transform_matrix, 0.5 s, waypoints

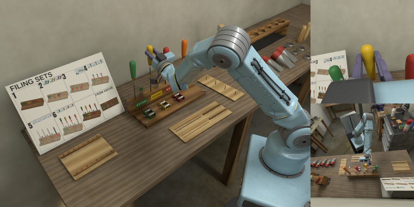R 676 -126 295, 86 -44 26, -46 -89 0, 25. Camera 260 765 819, 31 -71 -63, -92 -39 -1
matrix: -0.229 -0.455 0.861 0.676 0.120 -0.890 -0.439 -0.126 0.966 0.003 0.258 0.295; gripper: 0.025

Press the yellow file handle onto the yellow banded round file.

matrix: -0.228 -0.456 0.860 0.675 0.120 -0.890 -0.440 -0.124 0.966 0.003 0.258 0.290; gripper: 0.000
